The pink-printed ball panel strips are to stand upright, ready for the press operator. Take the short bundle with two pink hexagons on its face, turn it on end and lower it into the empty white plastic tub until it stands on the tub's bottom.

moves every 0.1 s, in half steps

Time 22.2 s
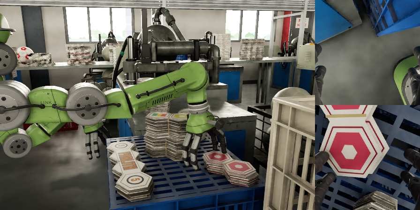C513 R538584428518598502420516442107t519438646i518560647m482560647r482440647e456534399 L436610508527596497479503402126t518574647i518426647m482426647r482574647e365588470

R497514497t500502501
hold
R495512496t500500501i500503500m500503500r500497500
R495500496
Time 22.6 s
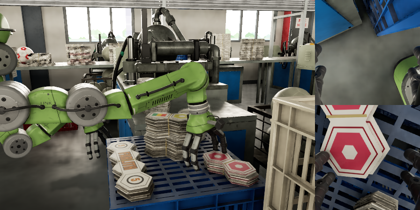C513 R538584428518598502420516442107t519438646i518561647m482561647r482439647e456534399 L436610508527596497479503402126t518574647i518426647m482426647r482574647e365588470

R497486497498502506500i500502500m500502500
R509478499497502501500
R519478500498502499500
R525488502
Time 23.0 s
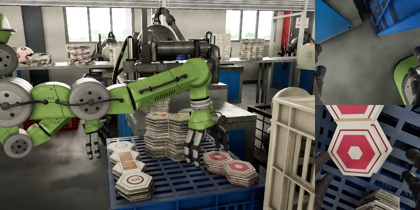C513 R541581428517598501419515443109t519438647i518563647m482563647r482437647e458529400 L436611508527596497479503402126t518574647i518426647m482426647r482574647e365588470

R525502502t500499500
R516514501
R506522500
R501522498
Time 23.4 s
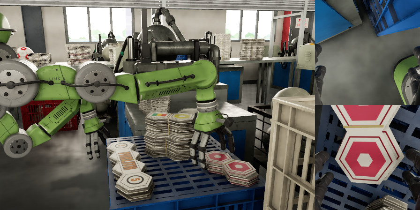C513 R544584428517599501419514443110t519437647i518563647m482563647r482437647e462519401 L436611508527596497479503402126t518574647i518426647m482426647r482574647e365588470

R499514497
R499506497
hold
hold
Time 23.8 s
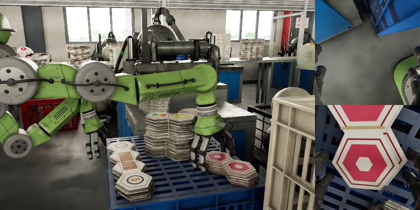C513 R545586428517599501419514443110t519437647i518563647m482563647r482437647e462519401 L436611508527596497479503402126t518574647i518426647m482426647r482574647e365588470

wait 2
Rt500503500i500498500m500498500r500502500
Rt500509500i500493500m500492500r500507500
Rt500512500i500489500m500489500r500511500
R496498499i500489500m500489500r500511500
Rt500506500i500489500m500489500r500511500
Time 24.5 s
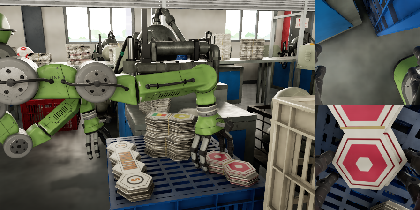C513 R545586428517599501419514443089t519448647i518553647m482553647r482447647e462520401 L436611508527596497479503402126t518574647i518426647m482426647r482574647e365588470

Rt500504500i500489500m500489500r500511500
Rt500504500i500489500m500489500r500511500
Rt500506500i500495500m500501500r500499500
Rt500501500i500493500m500493500r500507500
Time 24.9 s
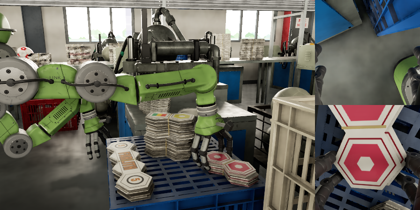C513 R545586428517599501419514443078t519452647i518546647m482547647r482452647e462520401 L436611508527596497479503402126t518574647i518426647m482426647r482574647e365588470

Rt500513500i500476497m500475497r500526497
Rt500525497i500459490m500458490r500543490
Rt500530495i500455487m500454487r500548487
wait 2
Rr500546487
hold
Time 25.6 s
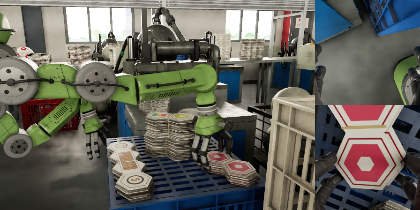C513 R545586428517599501419514443074t519453647i518544647m482544647r482454647e462519401 L436611508527596497479503402126t518574647i518426647m482426647r482574647e365588470

R499482497503502499500
R502454494507506498500
R506430494514512494500
R507424498522520490500
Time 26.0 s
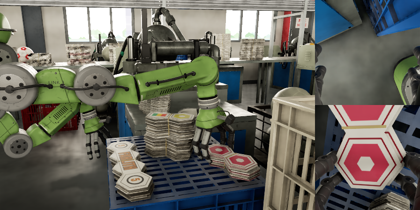C513 R546578428519598505417519448074t519453647i518544647m482544647r482454647e461522399 L436611508527596497479503402126t518574647i518426647m482426647r482574647e365588470

R510428503526524490500
R515430507528524490500
R520432510528524490500
R521434513526524490500
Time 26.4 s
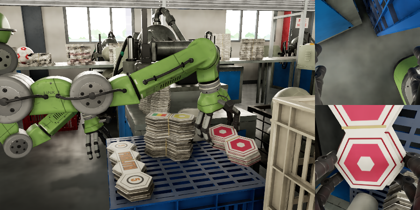C513 R549563430528594521411534469074t519453647i518544647m482544647r482454647e461525395 L436611508527596497479503402126t518574647i518426647m482426647r482574647e365588470

R520436515526524490500
R517440520529526488500
R515446526529526488500
R511448531529524488500
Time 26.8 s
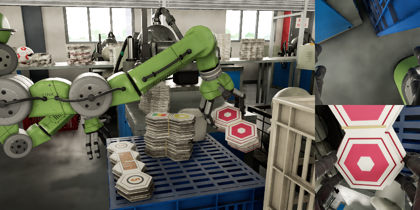C513 R554551435540586533411544494074t519453647i518544647m482544647r482454647e460527394 L436611508527596497479503402126t518574647i518426647m482426647r482574647e365588470

R507450536529524488500
R504454539529524488500
R502458540527524488500
R501460544527524488500
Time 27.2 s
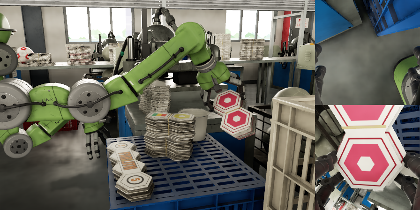C513 R556541443553574541416550520074t519454647i518544647m482544647r482454647e458531396 L436611508527596497479503402126t518574647i518426647m482426647r482574647e365588470

R498462547529524488500
R495464549529524488500
R491464549529524488500
R489468549528526490500
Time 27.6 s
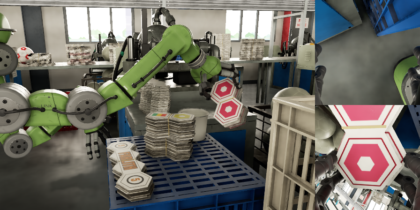C513 R556533454567560544425550545074t519454647i518544647m482544647r482454647e454537401 L436611508527596497479503402126t518574647i518426647m482426647r482574647e365588470

R486472550528526490500
R483474553527524488500
R479478552527524488500
R475478551529524488500
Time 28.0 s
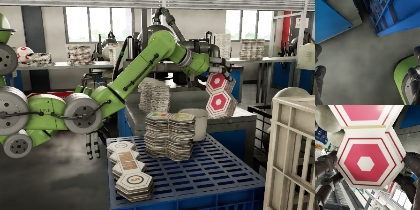C513 R553527465579546542439543567074t519454647i518544647m482544647r482454647e448542408 L436611508527596497479503402126t518574647i518426647m482426647r482574647e365588470

R472482550529526488500
R470484549529526488500
R468488549529524488500
R466492548529524488500
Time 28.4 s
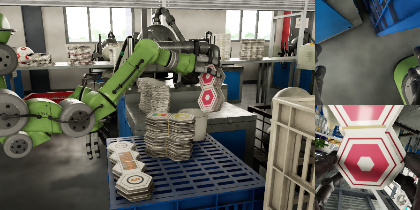C513 R547524476589531534456531584074t519454647i518544647m482544647r482454647e441547415 L436611508527596497479503402126t518574647i518426647m482426647r482574647e365588470

R466500546528526490500
R467500544528526490500
R466504542529526488500
R466508540529526488500
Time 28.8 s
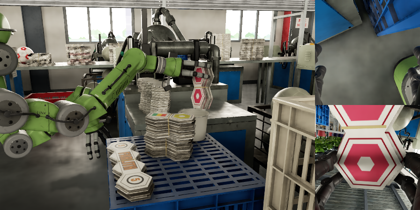C513 R541524485596518522475515596074t519454647i518544647m482544647r482454647e433550423 L436611508527596497479503402126t518574647i518426647m482426647r482574647e365588470

R469510538526522490500
R470508535521518492500
R478508524514512494500
R489502509508506496500
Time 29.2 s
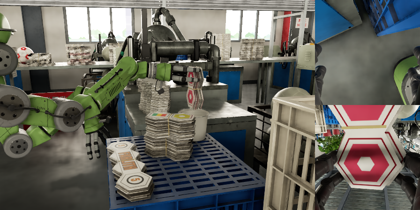C513 R535526493599509511489501599074t519454647i518544647m482544647r482454647e429548429 L436611508527596497479503402126t518574647i518426647m482426647r482574647e365588470

hold
hold
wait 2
R497496497
R497494497
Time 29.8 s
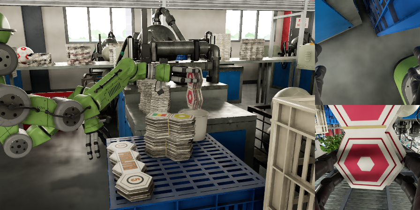C513 R535527493599509511489500599074t519454647i518544647m482544647r482454647e428549429 L436611508527596497479503402126t518574647i518426647m482426647r482574647e365588470

R497494497
hold
hold
R499518497
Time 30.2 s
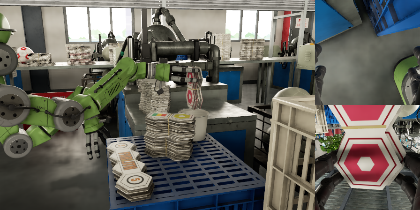C513 R535526493599509511489500599074t519454647i518544647m482544647r482454647e428549429 L436611508527596497479503402126t518574647i518426647m482426647r482574647e365588470

R501542498502500501500
R500564500
R498572499
R499580497
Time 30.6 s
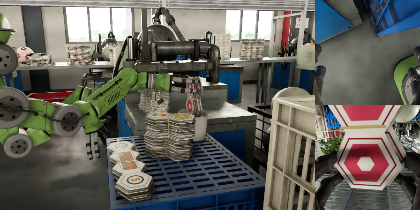C513 R535538493599509511490499599074t519454647i518544647m482544647r482454647e427553427 L436611508527596497479503402126t518574647i518426647m482426647r482574647e365588470

R499576497
R499564497
R497554497
R499534497
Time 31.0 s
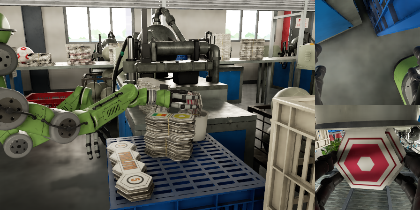C513 R535553493599509511489499599074t519454647i518544647m482544647r482454647e426557426 L436611508527596497479503402126t518574647i518426647m482426647r482574647e365588470

R499524497
R498512499
R498508499
R499502497
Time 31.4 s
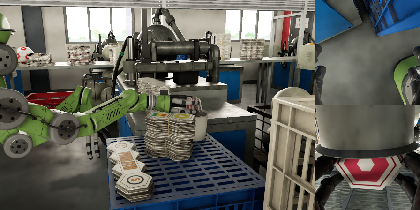C513 R535557493599509511489499599074t519453647i518544647m482544647r482454647e425557425 L436611508527596497479503402126t518574647i518426647m482426647r482574647e365588470

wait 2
R499500497t500521498i500465492m500465492r500536493
Rt500507500i500488499m500488499r500513499
R499498497t500499500i500501500m500501500r500499500
R499496497t500499500i500501500m500501500r500499500
Rt500498500i500501500m500501500r500498500
R499494497t500498500i500501500m500501500r500498500
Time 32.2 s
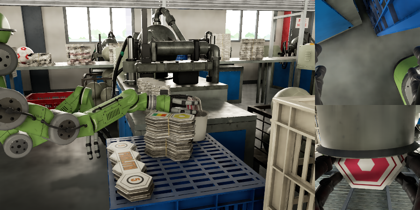C513 R535557493599509511489499599080t519451647i518547647m482547647r482452647e425557425 L436611508527596497479503402126t518574647i518426647m482426647r482574647e365588470

Rt500495500i500506500m500505500r500495500
R496490499t500490500i500513500m500512500r500490500
R490480499t500487500i500515500m500515500r500487500
R480466496t500491500m500511500
